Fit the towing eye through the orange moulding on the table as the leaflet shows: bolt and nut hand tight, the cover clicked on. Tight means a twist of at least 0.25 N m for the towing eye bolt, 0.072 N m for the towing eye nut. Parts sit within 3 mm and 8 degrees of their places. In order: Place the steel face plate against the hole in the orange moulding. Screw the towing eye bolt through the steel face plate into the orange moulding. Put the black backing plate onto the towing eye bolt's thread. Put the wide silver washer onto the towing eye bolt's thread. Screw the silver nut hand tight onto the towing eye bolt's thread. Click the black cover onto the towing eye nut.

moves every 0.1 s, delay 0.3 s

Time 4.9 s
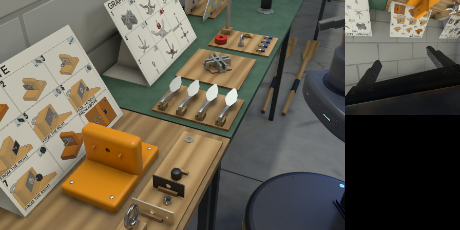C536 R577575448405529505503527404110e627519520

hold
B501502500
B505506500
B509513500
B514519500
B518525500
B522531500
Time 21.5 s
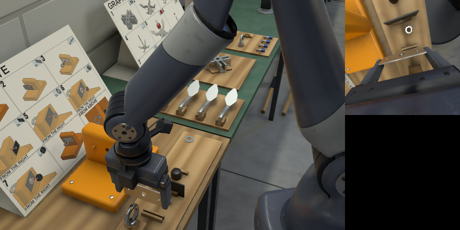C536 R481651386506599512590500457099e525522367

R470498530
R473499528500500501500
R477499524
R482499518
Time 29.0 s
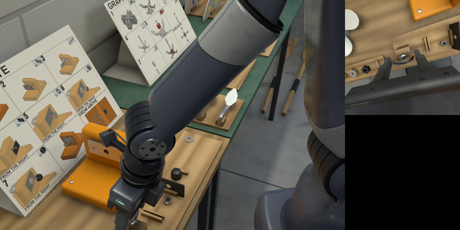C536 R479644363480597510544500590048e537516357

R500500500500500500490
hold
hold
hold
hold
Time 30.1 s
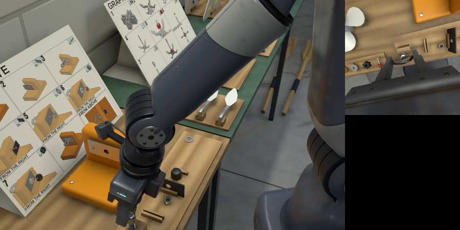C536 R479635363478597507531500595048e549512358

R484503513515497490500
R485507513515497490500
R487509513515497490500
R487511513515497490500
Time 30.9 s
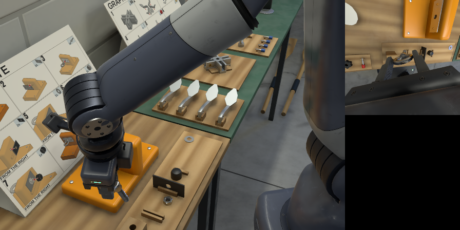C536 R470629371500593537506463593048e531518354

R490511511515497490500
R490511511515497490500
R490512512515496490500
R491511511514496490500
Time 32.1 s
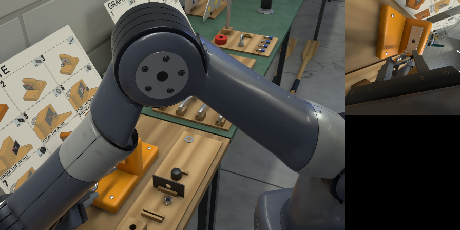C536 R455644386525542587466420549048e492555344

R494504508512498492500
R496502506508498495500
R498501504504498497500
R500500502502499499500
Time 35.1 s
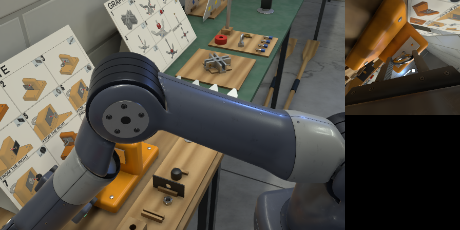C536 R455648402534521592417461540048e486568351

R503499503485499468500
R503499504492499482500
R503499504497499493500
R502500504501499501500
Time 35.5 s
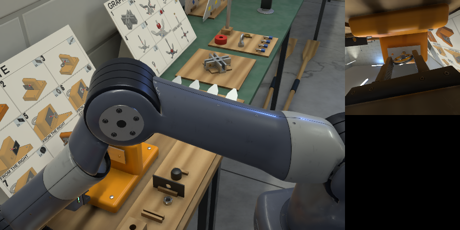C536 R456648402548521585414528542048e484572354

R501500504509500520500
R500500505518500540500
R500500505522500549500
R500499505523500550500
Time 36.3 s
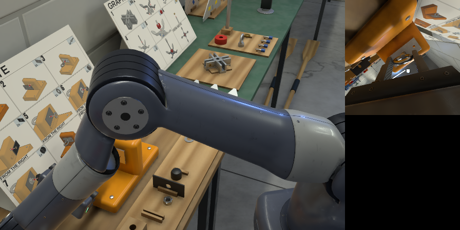C536 R456648403531519593425445536048e486567351

R501499500501500502500
R498500501
R485501505
R473499509
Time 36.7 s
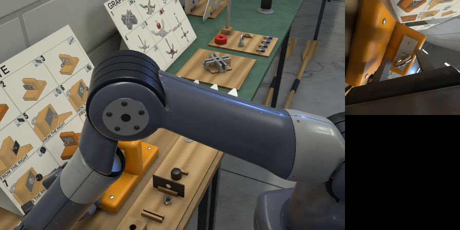C536 R456648404526515595442424528061e486567351

R475483509501501503500
R489466506502502507500
R509465498502502508500
R526475490502503508500
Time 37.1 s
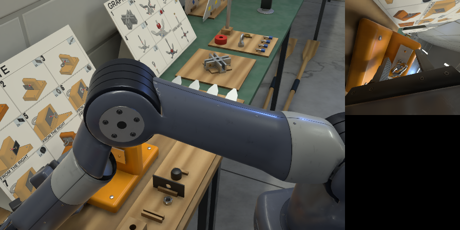C536 R447646407527515595443423528061e484571353

R532495488502503508500
R526517490503503507500
R507528499502503507500
R489527507502503507500
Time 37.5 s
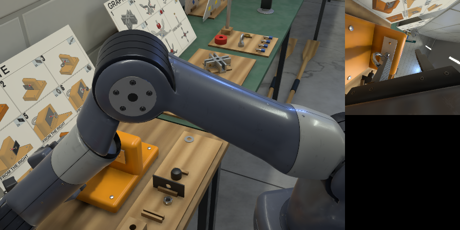C536 R454636404528515595455415527060e489559352

R480512512501504507500
R476490514501503508500
R491473506502503508500
R509467497502502508500
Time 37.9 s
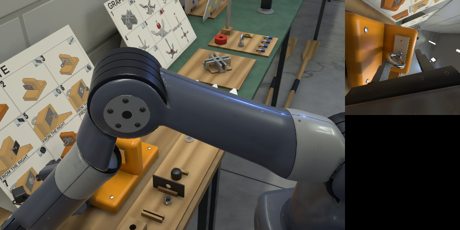C536 R452645406531515594466410525061e485569353

R526480490502502508500
R534498486502503508500
R523518491502503507500
R507530499502504507500
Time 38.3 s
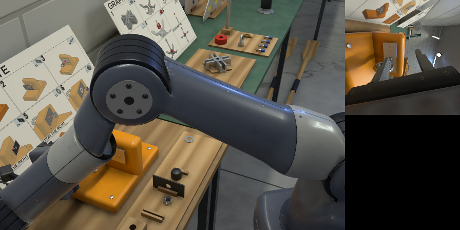C536 R454635405533516593479405524061e489560353

R488524508502504507500
R477511513501503507500
R478490513502503508500
R488474508502503508500
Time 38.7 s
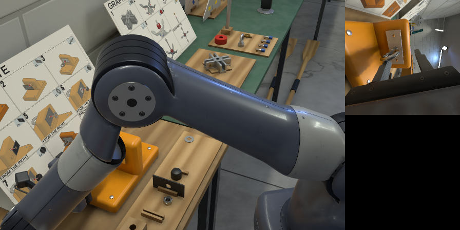C536 R457643404535516592491403521061e487565352

R496476503
hold
hold
hold
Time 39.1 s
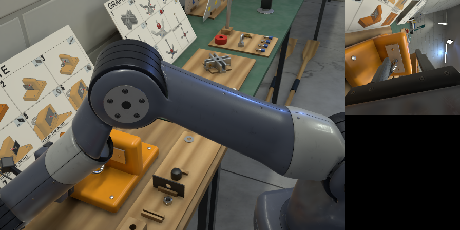C536 R451637408537518591501402519061e487564355

R516493494501501504500
R531490488502503507500
R534504487502503508500
R524521490502503507500
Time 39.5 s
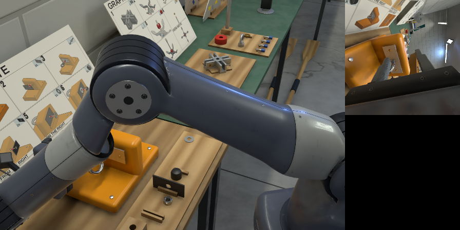C536 R453636407537518591503402518061e488561354

R504528499502503507500
R485524508502503507500
R476506513502504508500
R476486514502503508500
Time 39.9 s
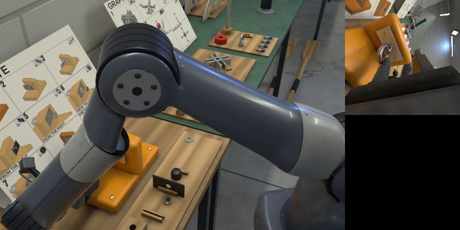C536 R462641403538519590516402514060e488561352

R494473505501503508500
R513471496502503508500
R528486489503502508500
R532507486502502507500
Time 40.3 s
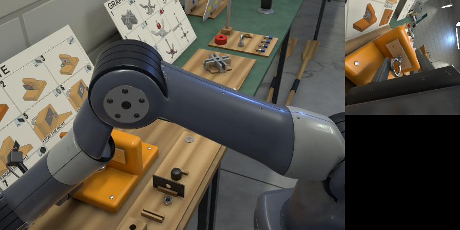C536 R454639407541521589527404510061e488563355

R520523492501502504500
R505529498
R485520508
R472505514
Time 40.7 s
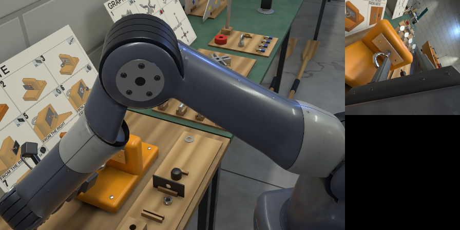C536 R464639403541522589538408506060e490557353

R474484513
R491471506
R513472496
R528486489
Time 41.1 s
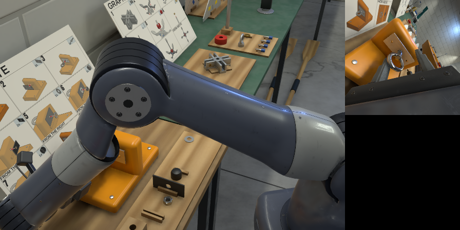C536 R456642406542522588537407506061e487564355

R527508488
R518525492
R499528501
R481521510
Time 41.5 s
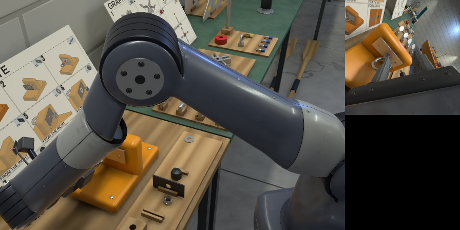C536 R463637403541523589538408506061e491556354

R473502514
R475480513500500501500
R494471505
R514472496
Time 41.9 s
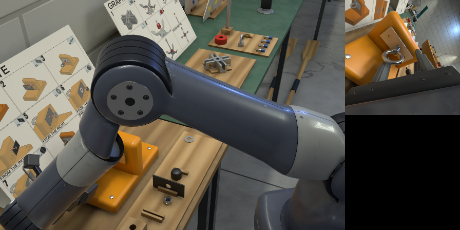C536 R458644405542522588536407506061e487564355

R527489489
R529510488
R515525494
R502529500
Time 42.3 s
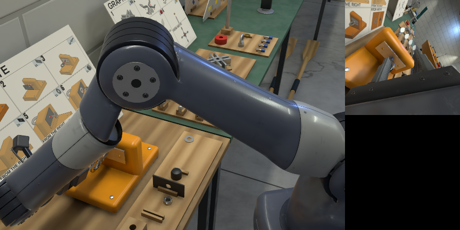C536 R461635405541523588538408506061e491556354

R482518509
R471501514
R478480512
R496470504
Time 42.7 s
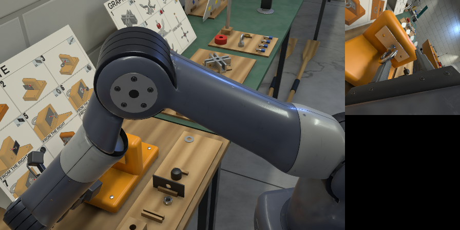C536 R461645405542522588537407506061e487563354

R516475494
R529491488
R526512489
R516527494
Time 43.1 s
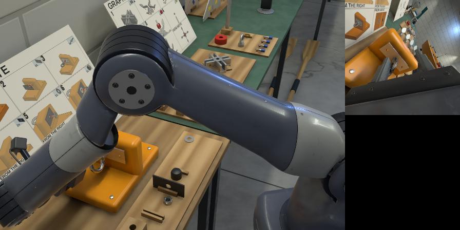C536 R458635406541523588538408506061e490558355

R498527502
R478518511
R473498514
R475480513
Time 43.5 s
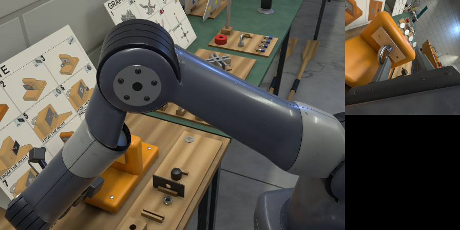C536 R464643404541522588538407506060e489561354

R487481507
hold
R501498501
hold
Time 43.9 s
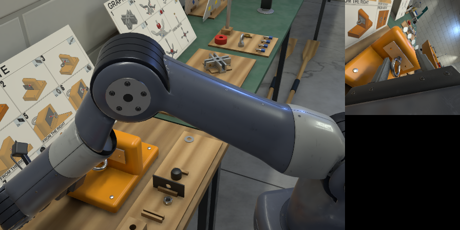C536 R454639409541522588537407506061e487563357

R503498500
R512489495
R523482491
R530495488
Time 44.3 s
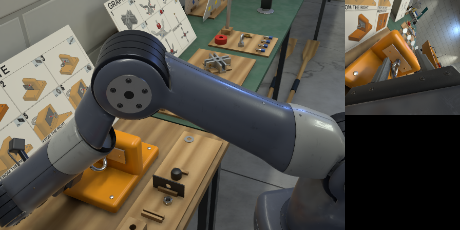C536 R454639409541522588538407506061e488562357

R528514488
R512527495
R496528502
R478515511
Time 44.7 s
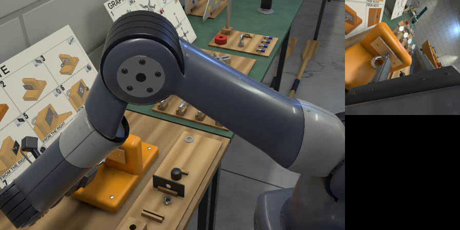C536 R464638405540522589539408506061e491556354

R471496515
R481476511
R501469501
R520477492
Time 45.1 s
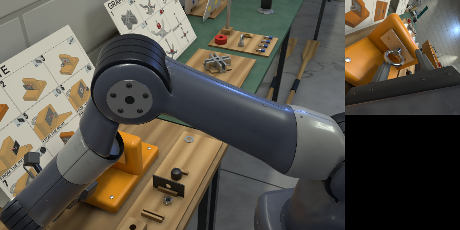C536 R457643408541522588537407506061e487564356

R530495487
R524516490
R512529496
R491526505
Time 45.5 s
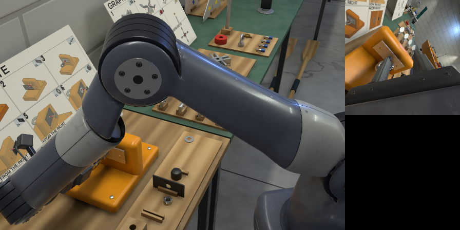C536 R463635405541523589538408506062e491555355

R475514513
R473493514
R481475511
R503471500
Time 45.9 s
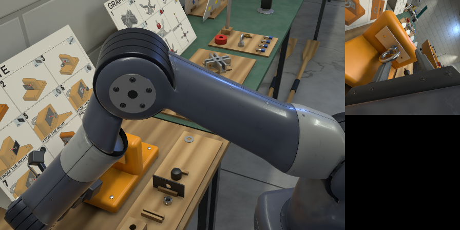C536 R461645406541522588537407506061e487564355

R522477492
R530498488
R525518489
R508527496
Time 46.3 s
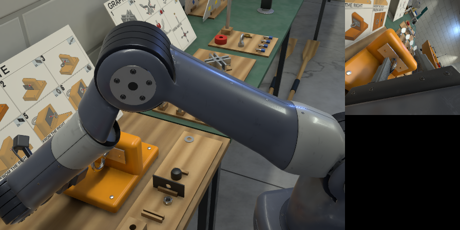C536 R460635407541523588538408506061e491556356

R490526505
R476512512
R471492515
R485475509
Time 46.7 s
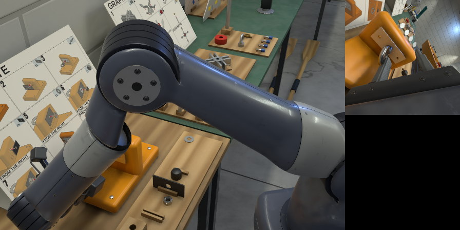C536 R464644405541522588537407506060e488561355

R505469500
R522480492
R530500487
R522520490
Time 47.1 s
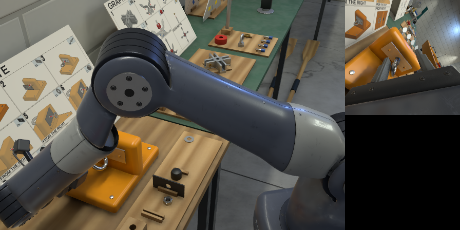C536 R458636409541522588537407506061e489559357

R509529497
R488523507
R474514513499500500489
R478510509
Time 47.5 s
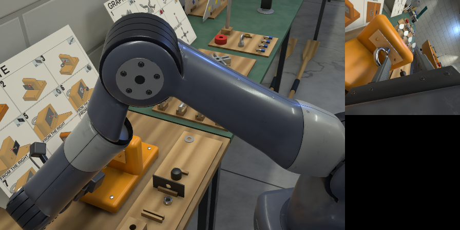C536 R465642405541522589538408505060e489559354

R492509501
R500506498
R501502499500500500500
hold
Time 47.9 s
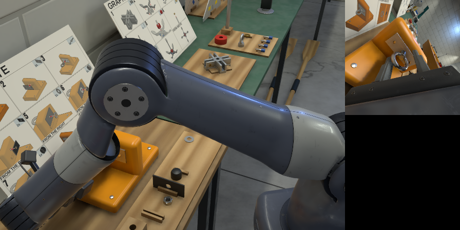C536 R458647408541523588537407506049e486567356

R501499500500500500484
hold
hold
hold
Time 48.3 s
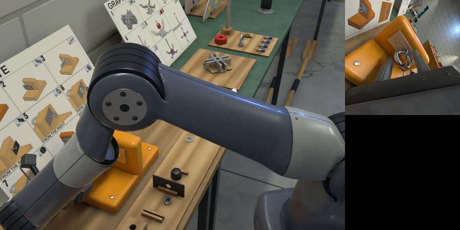C536 R458648407541522588537407506044e486567356

R501500500501501503500
R501500500508504517500
R501499500515508531500
R501499500515508533500
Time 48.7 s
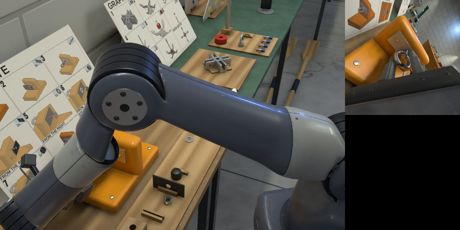C536 R458648407541523588539408505033e486567356

R501500500512507527500
R502500500507504516500
hold
R503501500500501502507
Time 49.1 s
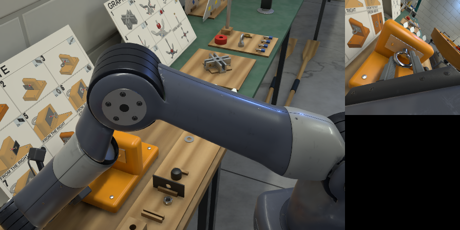C536 R458648408541522589573434483036e486567356

hold
hold
hold
hold
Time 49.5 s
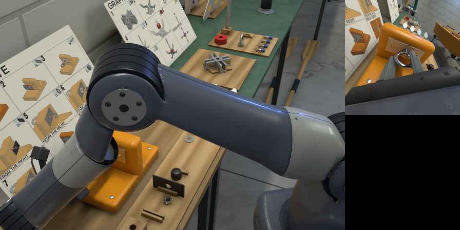C536 R457648408540522589576438481035e486567356

R504501499502503506500
R504501499504504511500
R504501499503503509500
R505502499
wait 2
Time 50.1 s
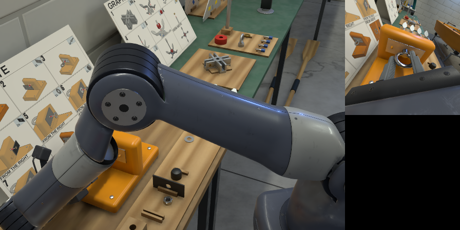C536 R457647408540522589581446477036e486567356

R505502499499502501525
hold
hold
hold
